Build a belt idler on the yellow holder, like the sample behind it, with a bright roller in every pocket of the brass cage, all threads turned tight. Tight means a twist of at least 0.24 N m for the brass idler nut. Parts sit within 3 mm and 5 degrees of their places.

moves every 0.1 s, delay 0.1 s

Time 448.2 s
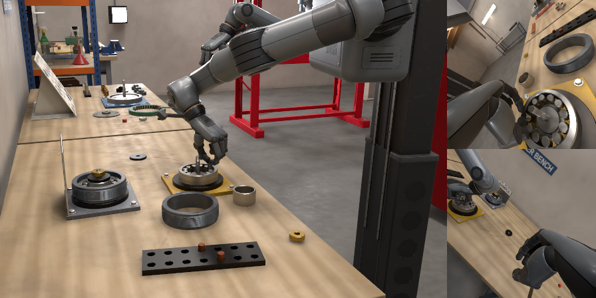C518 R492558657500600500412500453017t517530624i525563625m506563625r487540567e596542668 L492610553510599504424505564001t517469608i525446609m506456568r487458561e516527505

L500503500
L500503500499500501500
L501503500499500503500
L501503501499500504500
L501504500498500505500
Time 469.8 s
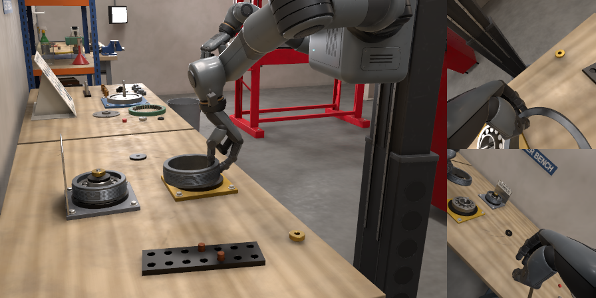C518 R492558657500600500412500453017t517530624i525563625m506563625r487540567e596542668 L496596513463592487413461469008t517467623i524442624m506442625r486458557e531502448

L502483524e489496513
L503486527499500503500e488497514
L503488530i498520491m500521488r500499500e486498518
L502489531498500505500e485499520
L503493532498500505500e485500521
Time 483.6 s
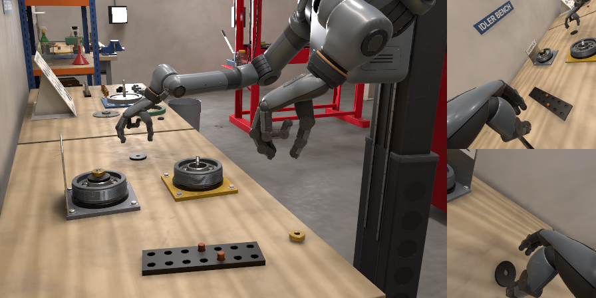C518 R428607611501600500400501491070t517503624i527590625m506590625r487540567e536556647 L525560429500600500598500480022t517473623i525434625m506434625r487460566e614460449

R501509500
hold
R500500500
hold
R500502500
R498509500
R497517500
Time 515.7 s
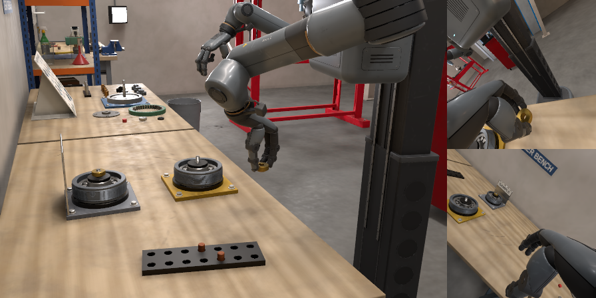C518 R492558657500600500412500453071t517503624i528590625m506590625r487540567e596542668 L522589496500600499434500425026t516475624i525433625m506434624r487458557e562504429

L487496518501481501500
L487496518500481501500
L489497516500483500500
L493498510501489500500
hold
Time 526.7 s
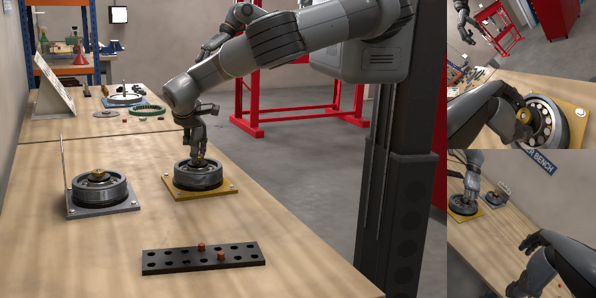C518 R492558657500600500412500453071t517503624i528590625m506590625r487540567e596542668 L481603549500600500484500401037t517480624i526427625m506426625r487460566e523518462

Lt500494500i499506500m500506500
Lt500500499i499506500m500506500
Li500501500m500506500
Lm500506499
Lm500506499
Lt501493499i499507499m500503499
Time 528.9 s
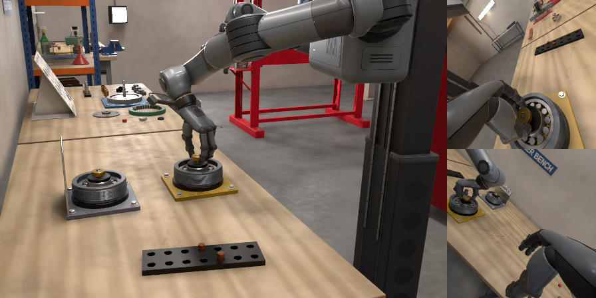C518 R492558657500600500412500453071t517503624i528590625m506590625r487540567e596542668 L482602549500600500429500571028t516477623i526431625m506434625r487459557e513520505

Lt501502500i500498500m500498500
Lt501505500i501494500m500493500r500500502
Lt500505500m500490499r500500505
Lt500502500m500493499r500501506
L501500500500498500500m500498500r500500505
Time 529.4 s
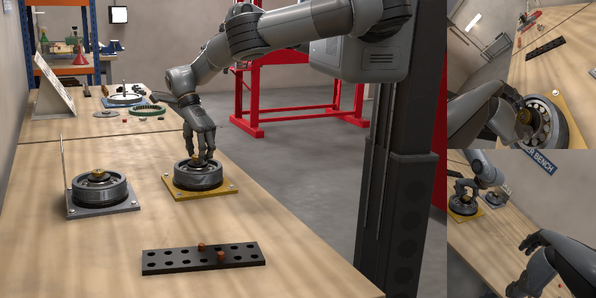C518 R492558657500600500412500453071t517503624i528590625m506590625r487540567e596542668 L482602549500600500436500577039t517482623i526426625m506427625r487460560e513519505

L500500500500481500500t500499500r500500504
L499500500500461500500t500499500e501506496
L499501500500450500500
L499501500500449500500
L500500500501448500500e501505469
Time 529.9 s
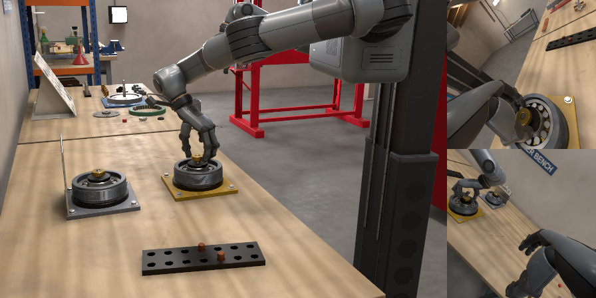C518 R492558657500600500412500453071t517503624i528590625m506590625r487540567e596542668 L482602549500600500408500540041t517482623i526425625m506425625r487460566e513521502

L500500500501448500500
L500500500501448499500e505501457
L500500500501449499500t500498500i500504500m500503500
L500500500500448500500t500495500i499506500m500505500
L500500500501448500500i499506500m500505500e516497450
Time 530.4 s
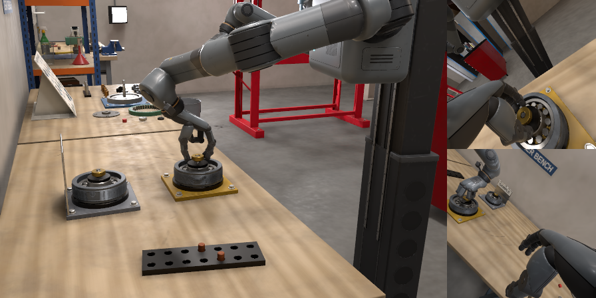C518 R492558657500600500412500453071t517503624i528590625m506590625r487540567e596542668 L481603549500600499410500456040t517482623i526425625m506425625r487460566e516523483

L500500500501449500500t500496500i499507500m500505500
L501500499501450500500t500496500i500502500m500505500e515486461
L501500500501468501500t500499500m500505500
L500500500501487501500t500501500i500501499m500506500
L500500501501498500500t501496499i499506499m500502499
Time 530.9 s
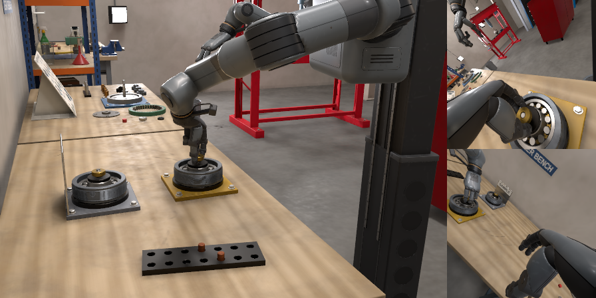C518 R492558657500600500412500453071t517503624i528590625m506590625r487540567e596542668 L481603549500600499483499402029t516477624i526430625m506433625r487460566e523518462

Lt501488498i499509498m500504498r500500498
Lt501485497i499509498m500504498r500500497
L501500499500503500500
L500500500500519500500t501485497i499509498m500504498r500500497
L500500500500539500500t502486497r500500497
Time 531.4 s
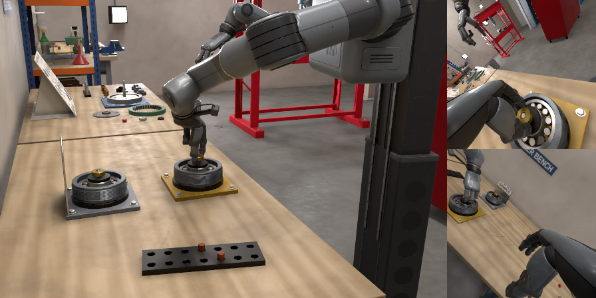C518 R492558657500600500412500453071t517503624i528590625m506590625r487540567e596542668 L481603549500600500483500401026t516476623i525432625m506435624r487460564e523519462

L500500500500549500500t502485497i499511498m500505498e484510540
L500500500500552500500t502484496i499512497m500507498r500500497
L501499500500552501500t502482495i499513496m500507497
L501499500500552501500r500499497e488497548
L500499499499552500500m500507497
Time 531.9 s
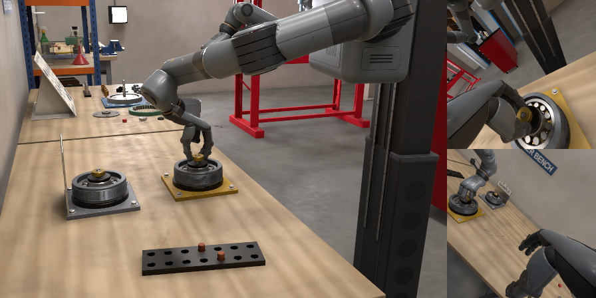C518 R492558657500600500412500453071t517503624i528590625m506590625r487540567e596542668 L481603550500600501415500447025t516475623i525432625m506435624r487460559e516524482

L500499499499552500500i499512497
L500499499499551501500r500499499e498496535
L500499499499552501500t502485497i499510498m500506498
L500499499500551501500t501495499i500504499m500502499e498491520
L499499499500549501500t500501500i500500499m500499500r500501501
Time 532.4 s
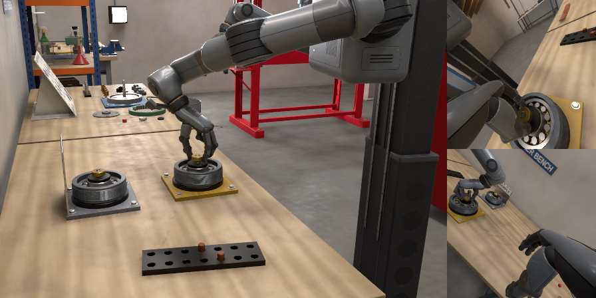C518 R492558657500600500412500453071t517503624i528590625m506590625r487540567e596542668 L482603550500600500408500539025t516475623i525432625m506435624r487458557e514522502

L499499499500532501500t500501500i500499500
L499499499499512500500t500502500i500499500m500499500
Lt500502500i500498500m500498500
L500500500500500500500t500505500i500495500m500495500r500500501
Lt501505500m500492500r500501504
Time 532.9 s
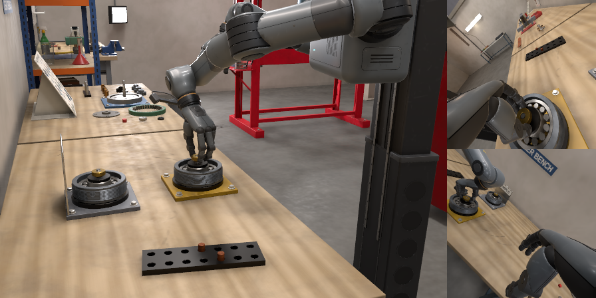C518 R492558657500600500412500453071t517503624i528590625m506590625r487540567e596542668 L482602549500600499436500577031t516478624i526429625m506432625r487459558e513519505

Lt501503500r500501506
Lm500497500r500501506
Lr500500504
L500501500500490500500r500499503
L500501500500470500500
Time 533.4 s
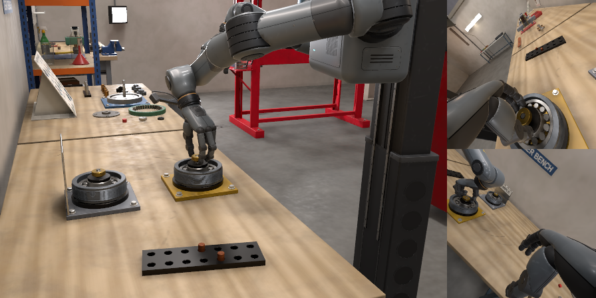C518 R492558657500600500412500453071t517503624i528590625m506590625r487540567e596542668 L482602549500600500436500577041t517482624i526425625m506424625r487460565e513519505

L499500500500455500500r500500501e501506492
L499500499501450500500
L499500499501449500500
L500500499501448499500e502503466
L500499499500448499500
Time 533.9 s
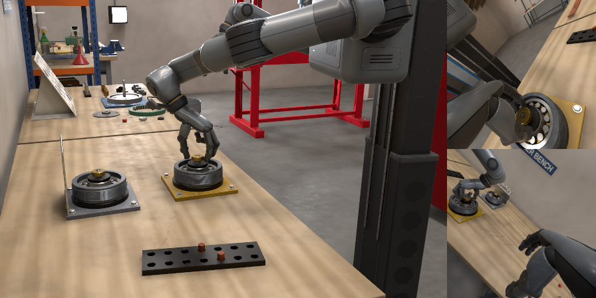C518 R492558657500600500412500453071t517503624i528590625m506590625r487540567e596542668 L481603550499600500402499522041t517482624i526425625m506424625r487460567e514523498

L500499500500448500500
L501500500501448500500t500495500i499507500m500505500e510500450
L500500499501449500500
L500500499501449500500t500495500i499507499m500506500
L501501500501449500500t500496500i500502499m500506500e517490457
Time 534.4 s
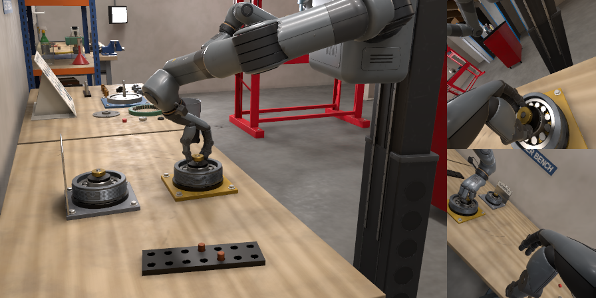C518 R492558657500600500412500453071t517503624i528590625m506590625r487540567e596542668 L481603549500600499433499426034t517479624i526429625m506428625r487460567e518522475

L501500500501458500500t500496500m500506500
L500499500501477500500t500501500i500501500m500506500
Lt501497499i500502499m500502499
Lt501490498i500505499m500504498r500500498
Lt502482496i499508498m500506497r500500497
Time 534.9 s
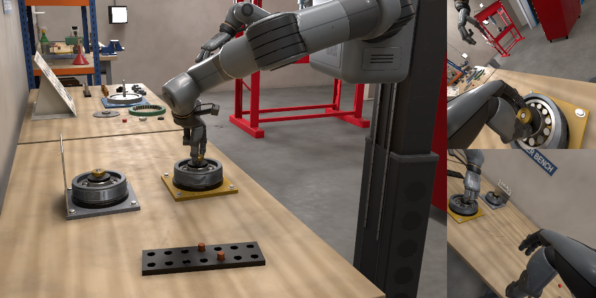C518 R492558657500600500412500453071t517503624i528590625m506590625r487540567e596542668 L481603549501600500485500401029t516478624i526431625m506434625r487460567e523519462

L500500500500510501500t502480495i499509498m500508497r500500497
L501500500500530501500r500500497
L501499501500545500500i499510498m500508497r500500497
L501499501500551499500r500500497e483508544
L501499500500552500500r500500497
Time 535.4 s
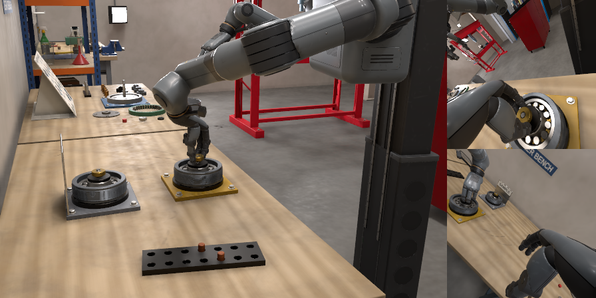C518 R492558657500600500412500453071t517503624i528590625m506590625r487540567e596542668 L481603549500600500449500414026t516475623i526431624m506434625r487460562e520522469

L501499500500552500500e486499550
L501499500500552500500r500499497
L501499500499552501500
L500499499499552501500e496493541
L500499499499551501500r500499499
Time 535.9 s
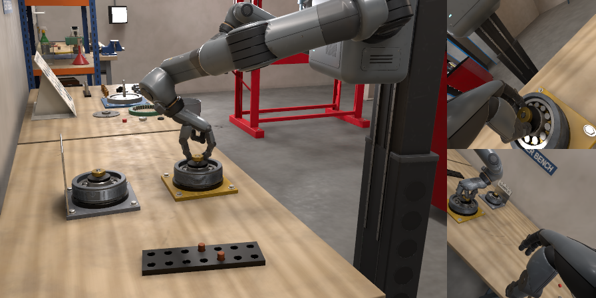C518 R492558657500600500412500453071t517503624i528590625m506590625r487540567e596542668 L482603550501600501400501492026t517475623i525431625m506434625r487459558e514523494

L500499499499551501500t501490498i500506499m500505498
L500499499500551501500t500499500i500501500m500501500r500500501e499492514
L500499499500541501500t500501500i500499500m500499500r500501501
L499499499500522501500t500502500i500499500m500499500
Lt500502500i500498500m500498500
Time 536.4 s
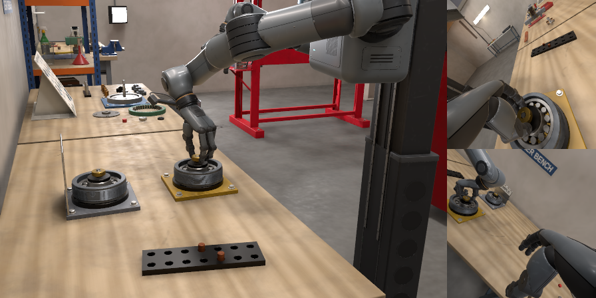C518 R492558657500600500412500453071t517503624i528590625m506590625r487540567e596542668 L482603550500600500432500574028t517477624i526430625m506433625r487459558e513520505

Lt500502500i500498500m500497500
Lt500505500i500495500m500492499r500500503
Lt500503500i500496500m500492499r500501505
Lm500495500r500501506
L501500500500494500500m500499500r500500505
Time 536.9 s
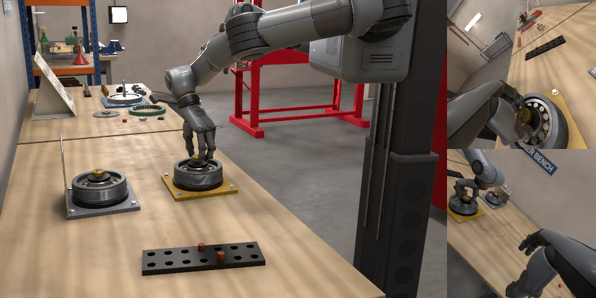C518 R492558657500600500412500453071t517503624i528590625m506590625r487540567e596542668 L481602549500600500436500577039t516481624i526425625m506426624r487460561e513519505

L500500500500475500500r500500504
L500500500500457500500m500501500e501506493
L500500499500449499500
L499500499500449500500
L500500499500448500500e501504467
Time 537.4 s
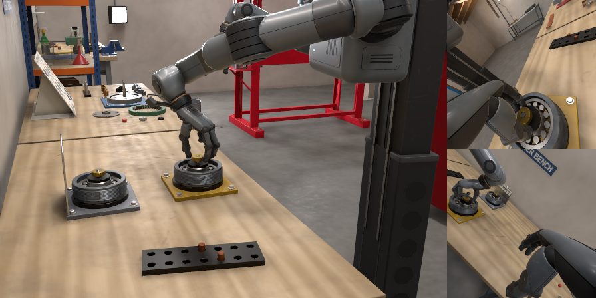C518 R492558657500600500412500453071t517503624i528590625m506590625r487540567e596542668 L482602550500600500406500534040t516481624i526425625m506425625r487460566e514521502

L500500500501449500500
L500500500501449500500
L500500500501448500500t500496500i500505500m500504500e510500451
L500500499501449500500t500495500i499506500m500505500
L500500499501448500500t500495500i499507500m500505500
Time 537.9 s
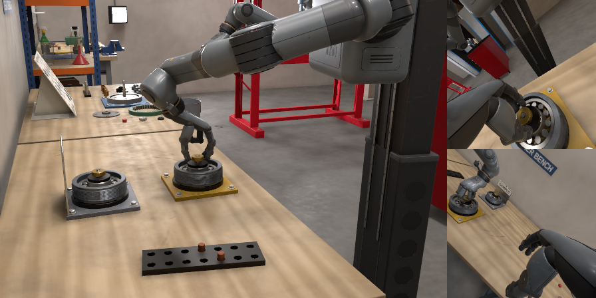C518 R492558657500600500412500453071t517503624i528590625m506590625r487540567e596542668 L481603550499600499418499443038t516481624i526425625m506426625r487460567e516523481

L501500500501449500500t500496500i499507500m500505500e517490456
L501500500501455500500t500496500i500502499m500505500
L501499500502474500500t501501500m500505500
Lt501498500i500504499m500501500
L500500500500499500500t502491498i499508499m500503498r500500499
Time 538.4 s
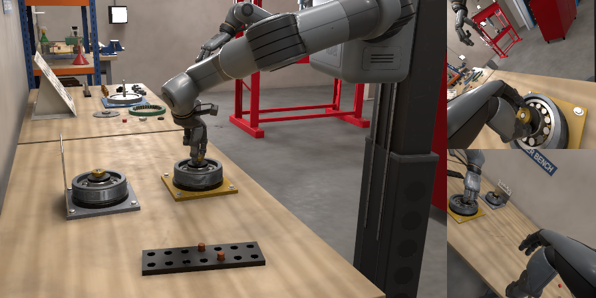C518 R492558657500600500412500453071t517503624i528590625m506590625r487540567e596542668 L481603549500600500484500401029t516477624i526431625m506433625r487460567e523519462

Lt501485497i499510499m500505498r500500497
L500500500t501487497i499508498m500504498
L500500500500507501500t501486497i499509498m500504499r500500497
L500500500500526501500r500500497
L500500500500543500500r500500497e486510532
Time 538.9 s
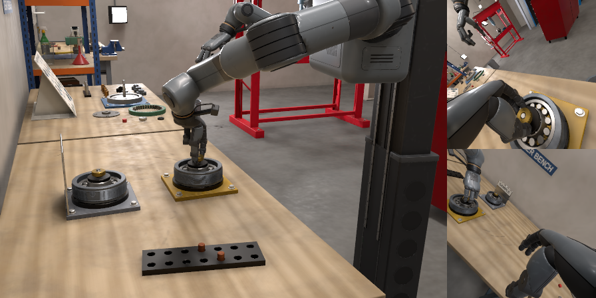C518 R492558657500600500412500453071t517503624i528590625m506590625r487540567e596542668 L481603549500600500483500401026t516476624i525432625m506434624r487460564e523519462

L500500500500551500500t502485497m500505498r500500497
L500500500500552500500t502483496i499511497m500506498r500500497
L500500500500552500500t502482495i499512497m500507497e486501550
L500500500499552500500r500499498
L500499500499552500500
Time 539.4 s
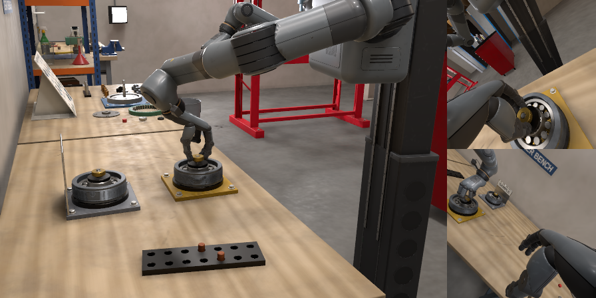C518 R492558657500600500412500453071t517503624i528590625m506590625r487540567e596542668 L481603549500600501412500452026t516475624i525432625m506434624r487460559e516523483

L500499500499552501500r500499499e495495542
L500500500499552501500
L500499499499552501500t501488497i499508498m500504498
L500499499499552501500t500497500i500502500m500501500e498491518
L500499499499545501500t500501500i500499500m500499500
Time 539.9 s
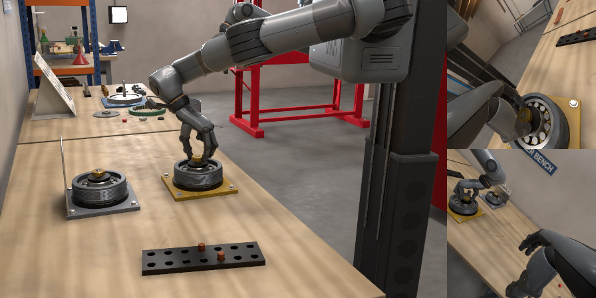C518 R492558657500600500412500453071t517503624i528590625m506590625r487540567e596542668 L482603550500600501406500535026t516475623i525432625m506434624r487459557e514522503

L499499499500526500500t500501500i500499500m500499500
Lt500502500i500498500m500498500
Lt500502500i500498500m500498500
L500500500t500506500i501493500m500493500r500501503
Lt500504500i500495499r500501505
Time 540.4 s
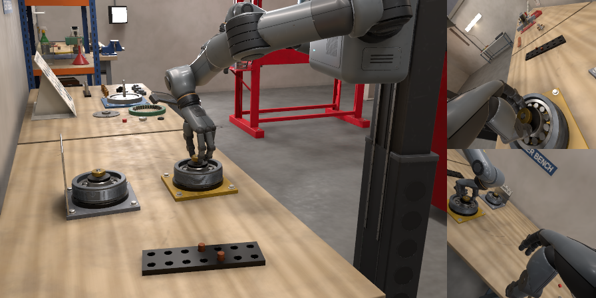C518 R492558657500600500412500453071t517503624i528590625m506590625r487540567e596542668 L482602549501600500436500577032t516478624i526429626m506431625r487459557e513519505

Lr500501506
L500500500500498500500r500500506
L500500500500481500500
L500500500500461500500i500501500
L500500499500451500500r500500501e501506486
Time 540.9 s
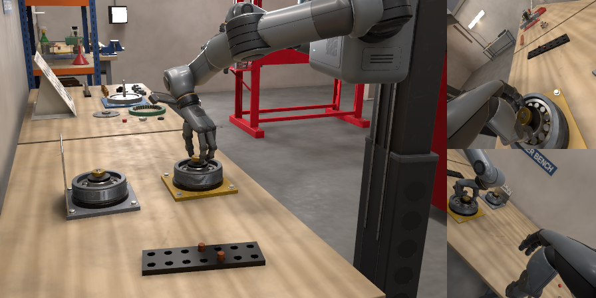C518 R492558657500600500412500453071t517503624i528590625m506590625r487540567e596542668 L482602550500600500428500569041t516482624i526424625m506425625r487460565e513520505

L500500499500449500500
L500500499500448500500e501503470
L500500499500448500500
L500500500501448500500
L500500500501448500500t501497500i500502500m500502500e509501452
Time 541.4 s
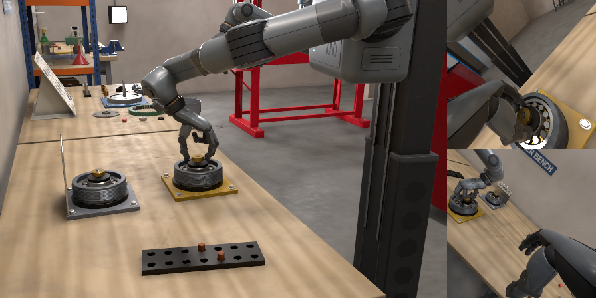C518 R492558657500600500412500453071t517503624i528590625m506590625r487540567e596542668 L481603549499600499401499483041t516482624i526425625m506425625r487460566e514523492

L500500499501448499500t501494500i500505500m500505500
L501500499501448500500e515494450
L501500499501449500500t500495500i500505500m500505500
L501500499501451500500t500495500i500505500m500505500
L501500500501468500500t500495500i500499500m500505500
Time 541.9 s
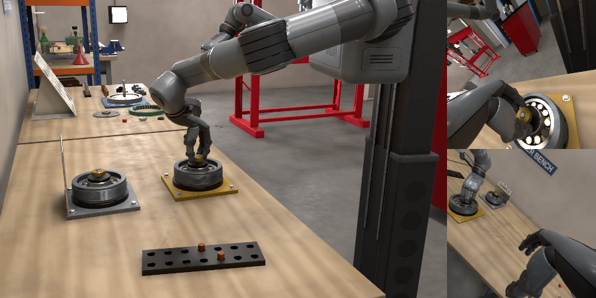C518 R492558657500600500412500453071t517503624i528590625m506590625r487540567e596542668 L481603549500600499457499410030t517477624i526429625m506430625r487460566e521521468

L500499501501488501500t500498499i500502499m500501499
Lt501491497i500505498m500504498r500500499
L500500500t502483495i499509498m500506497r500500497
L500500500501503500500t502481495i499509499m500507498
L500499500500519500500i499509498r500500497
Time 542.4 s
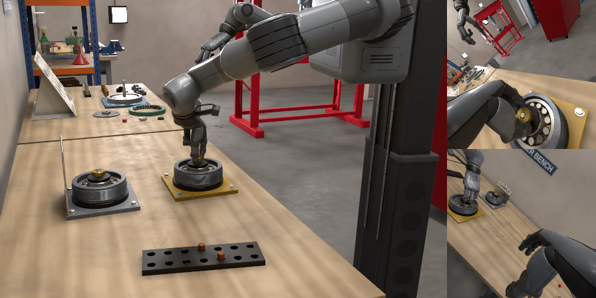C518 R492558657500600500412500453071t517503624i528590625m506590625r487540567e596542668 L481603549500600499485499401027t517475623i526431624m506433624r487460566e523519461

L501499501500539500500r500500497e487508529
L501500501500550500500m500507497r500500497
L501499501500552500500r500500497
L501499501500551500500e485501548
L501499501500551500500m500507498r500499497
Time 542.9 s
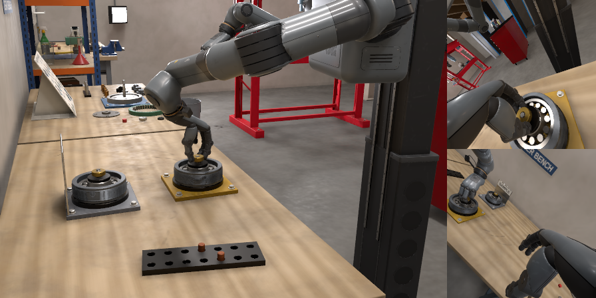C518 R492558657500600500412500453071t517503624i528590625m506590625r487540567e596542668 L481603549500600500427500432026t517474623i526431624m506433624r487460560e518523476

L501499501499551501500
L501499500499552501500e495496543
L501499500499552501500r500499499
L501499500499552501500t501486496i499507498m500505498e498493530
L501499499499552501500t500495499i500503499m500502499
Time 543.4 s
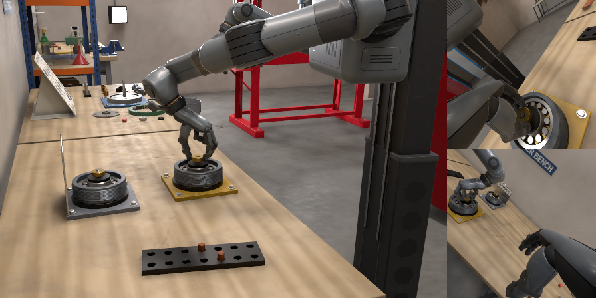C518 R492558657500600500412500453071t517503624i528590625m506590625r487540567e596542668 L481603549500600501402500520026t517474623i526431624m506433624r487459557e514523499

L501500499499550501500t500501500i500499500m500499500r500501501
L500499499499533501500t500501500
Lt500501500i500498500m500498500
Lt500501500i500498500m500497500
Lt500505500i500495500m500494500r500500501
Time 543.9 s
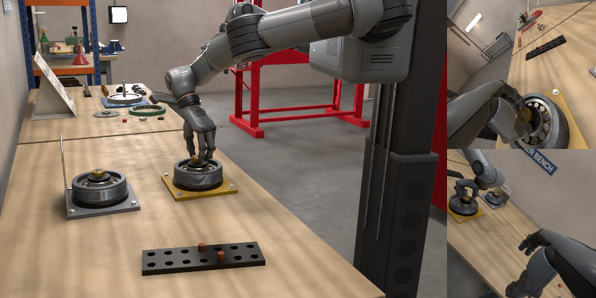C518 R492558657500600500412500453071t517503624i528590625m506590625r487540567e596542668 L482602550501600500436500577030t517477624i526429624m506431624r487459558e513520505

L500501500t500505500i500497500r500501504
Lr500501506
L500500500500491500500t500501500r500501506e500498501
L500500500500471500500m500499500r500500504
L500500500500455500500r500499503
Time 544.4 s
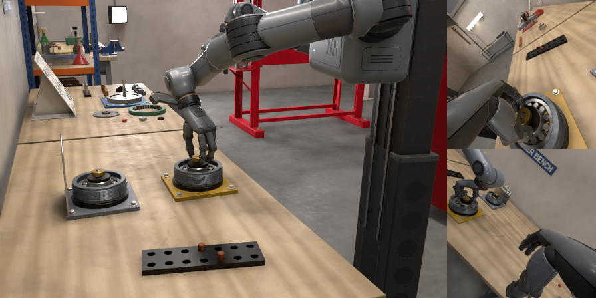C518 R492558657500600500412500453071t517503624i528590625m506590625r487540567e596542668 L482603549500600500435500576040t517482624i526426624m506426624r487460563e513520505

L500500499500449500500e501507482
L499499498500449500500r500500501
L500499499501448500500e501503464
L500500500501448500500
L500499499501449500500
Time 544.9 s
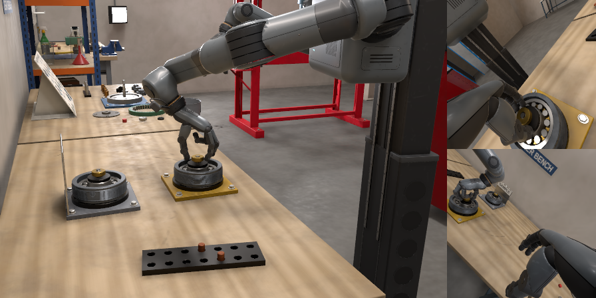C518 R492558657500600500412500453071t517503624i528590625m506590625r487540567e596542668 L482603549500600499400500493040t517482624i526426624m506425624r487460567e514523494

L500499499501449500500t500495500i500504500m500505500e511501451
L500500499501448500500
L500500499501448500500t500495500i500504500m500505500e516493453
L501500499501448500500t500496500i500504500m500505500
L501499500501458500500t500496500i500499500m500505500
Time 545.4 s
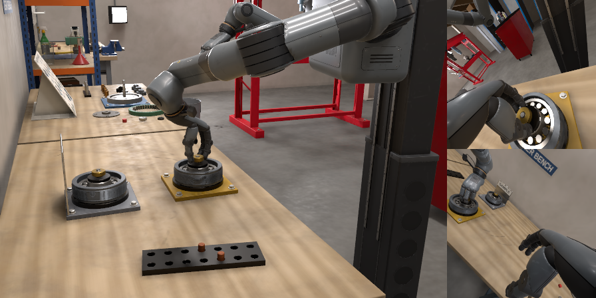C518 R492558657500600500412500453071t517503624i528590625m506590625r487540567e596542668 L481603549500600499440499420032t517478624i526429624m506429624r487460567e520522470

L501499500501478500500t500496500m500505500
L500500500t501495499i500502500m500502499
Lt502488497i499507499m500505498r500500497
Lt501490497i500506499m500504498
L501500500500510500500t501488497i500506499m500505498r500500497
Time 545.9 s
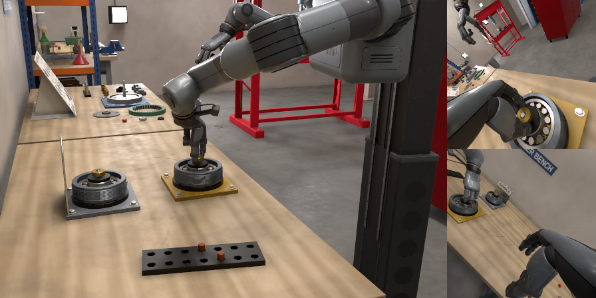C518 R492558657500600500412500453071t517503624i528590625m506590625r487540567e596542668 L481603549500600499485499401027t517475624i526430625m506433624r487460566e524519461

L501500501500530500500r500500497e490507521
L501500501500545500500r500500497
L501499501501551500500t502488497r500500497
L501499501500552500500t502486497i499507499m500506498r500500497e484503548
L501499501500552500500t502484496i499508498
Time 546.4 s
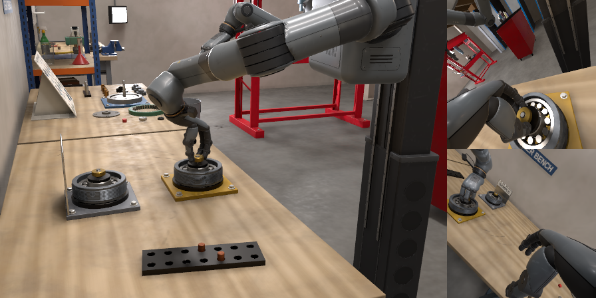C518 R492558657500600500412500453071t517503624i528590625m506590625r487540567e596542668 L481603549500600500434500425026t517474623i526430625m506433624r487460561e519524473

L501499500499552500500t502483496m500507498r500499498
L501500500499551501500r500499498e493496546
L501500500499551501500t502483495
L501499499499552501500
L501500499499552501500t501491498i500504499m500503499r500499500e499493524
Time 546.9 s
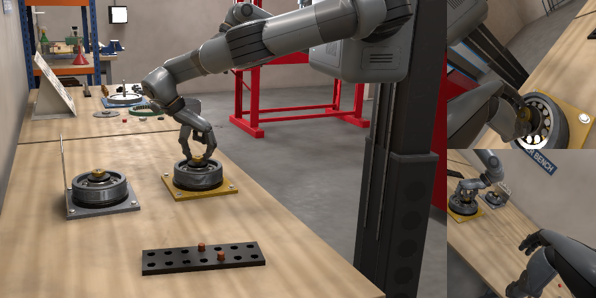C518 R492558657500600500412500453071t517503624i528590625m506590625r487540567e596542668 L481603550500600501400500501026t517474623i526430624m506433624r487459558e514523498

L501500499499552501500t500499500i500501500m500501500r500500501
L500499499499542501500t500501500i500499500m500499500
L500500499499522501500t500501500i500498500m500498500
L499500499t500501500i500498500m500497500
Lt500502500i500497500m500497500
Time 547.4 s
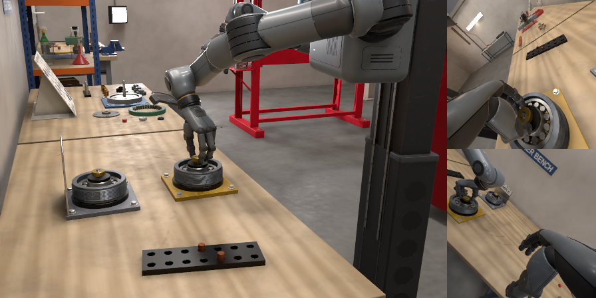C518 R492558657500600500412500453071t517503624i528590625m506590625r487540567e596542668 L482603550500600500436500577030t517477624i526429625m506432625r487459558e513520505

L499500499500500500500t500505500i500496500m500494500r500501503
L500500500i500498500r500501505
Li500499500r500501506
L501500500500490500500r500500505
L500500500500470500500e501503497
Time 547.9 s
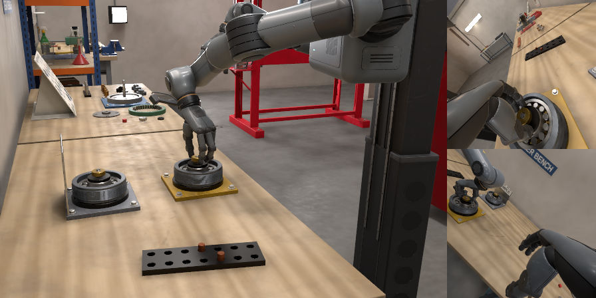C518 R492558657500600500412500453071t517503624i528590625m506590625r487540567e596542668 L481603549500600500437500577039t517481624i526425625m506426625r487460562e513520505

L500500500500455500500r500500502
L499500499500449500500
L499500499501448500500r500500501e501505472
L500500499501448500500
L500499499500448500500e504502458
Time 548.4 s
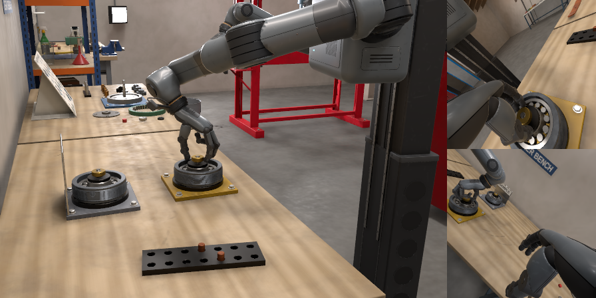C518 R492558657500600500412500453071t517503624i528590625m506590625r487540567e596542668 L482603549500600499402500522040t517482624i526425625m506425625r487460566e514523499

L500499499500448500500
L500500499501449500500t500495500i500505500m500505500e511500450
L500500499501448500500
L500500499501449500500t500495500i500505500m500505500e516494453
L501500499501448500500t500496500i500505500m500505500
